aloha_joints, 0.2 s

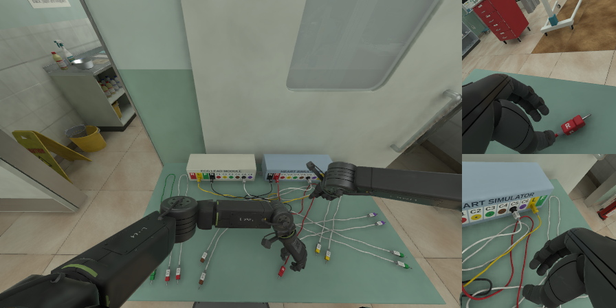R joints 105 68 -131 124 -127 70 -50, 433 -311 173, 1 30 -95, 48 -84 -26, 19, tips 12 23 105, 20 55 105, 5 55 106, -8 34 55, -18 33 49. L joints 50 -8 -95 75 -96 60 133, 245 -198 53, -12 10 -99, 60 80 0, 19, tips 12 -23 104, 20 -55 105, 5 -55 106, -8 -34 55, -18 -33 50. Torso joints 802. Base. Camera 135 -2 694, 70 1 -71, 1 -100 0
[0.874, -0.132, -1.660, 1.315, -1.669, 1.049, 2.313, 0.24, 0.012, -0.023, 0.104, 0.020, -0.055, 0.105, 0.005, -0.055, 0.106, -0.008, -0.034, 0.055, -0.018, -0.033, 0.050, 1.827, 1.192, -2.291, 2.166, -2.209, 1.217, -0.865, 0.24, 0.012, 0.023, 0.105, 0.020, 0.055, 0.105, 0.005, 0.055, 0.106, -0.008, 0.034, 0.055, -0.018, 0.033, 0.049, 0.802, 0.000, 0.000, 0.000]

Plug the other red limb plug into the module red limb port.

[0.855, -0.119, -1.665, 1.329, -1.686, 1.048, 2.309, 0.24, 0.012, -0.024, 0.104, 0.020, -0.055, 0.105, 0.005, -0.055, 0.106, -0.008, -0.034, 0.055, -0.018, -0.033, 0.050, 1.827, 1.192, -2.291, 2.166, -2.210, 1.217, -0.864, 0.24, 0.012, 0.023, 0.104, 0.020, 0.055, 0.105, 0.006, 0.056, 0.106, -0.008, 0.034, 0.055, -0.018, 0.033, 0.049, 0.802, 0.000, 0.000, 0.000]
